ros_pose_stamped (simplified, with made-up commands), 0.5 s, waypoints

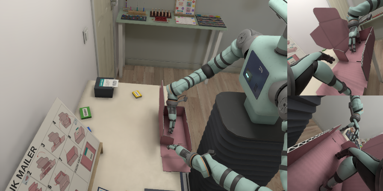R 375 -48 12, 8 3 -100, 1 100 3, 81, tips 12 -12 103, 18 89 104, 3 89 105. L 351 158 44, 4 -45 -89, -81 51 -29, 81, tips 14 10 103, 17 -89 104, 3 -90 105. Base. Camera 540 779 907, 0 -77 -64, -100 -4 6
right_pose: {position: {x: 0.3750, y: -0.0480, z: 0.0120}, orientation: {x: 0.006, y: 0.999, z: 0.015, w: 0.039}}
right_gripper: {position: 0.0806}
right_thumb: {thumb_x: 0.0123, thumb_y: -0.0117, thumb_z: 0.1028}
right_index: {index_x: 0.0176, index_y: 0.0890, index_z: 0.1042}
right_middle: {middle_x: 0.0032, middle_y: 0.0889, middle_z: 0.1046}
left_pose: {position: {x: 0.3509, y: 0.1585, z: 0.0442}, orientation: {x: 0.449, y: -0.863, z: 0.214, w: 0.086}}
left_gripper: {position: 0.0806}
left_thumb: {thumb_x: 0.0135, thumb_y: 0.0101, thumb_z: 0.1034}
left_index: {index_x: 0.0173, index_y: -0.0894, index_z: 0.1041}
left_middle: {middle_x: 0.0033, middle_y: -0.0901, middle_z: 0.1047}
base: {forward: 0.0000, left: 0.0000, turn_left: 0.000}

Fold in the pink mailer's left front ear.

right_pose: {position: {x: 0.3746, y: -0.0487, z: 0.0067}, orientation: {x: 0.006, y: 0.999, z: 0.011, w: 0.036}}
right_thumb: {thumb_x: 0.0132, thumb_y: -0.0098, thumb_z: 0.1037}
right_index: {index_x: 0.0175, index_y: 0.0891, index_z: 0.1047}
right_middle: {middle_x: 0.0033, middle_y: 0.0909, middle_z: 0.1057}
left_pose: {position: {x: 0.3082, y: 0.1976, z: 0.0480}, orientation: {x: 0.247, y: -0.966, z: 0.062, w: -0.034}}
left_thumb: {thumb_x: 0.0138, thumb_y: 0.0106, thumb_z: 0.1037}
left_index: {index_x: 0.0181, index_y: -0.0891, index_z: 0.1038}
base: {forward: 0.0001, left: 0.0001, turn_left: 0.000}
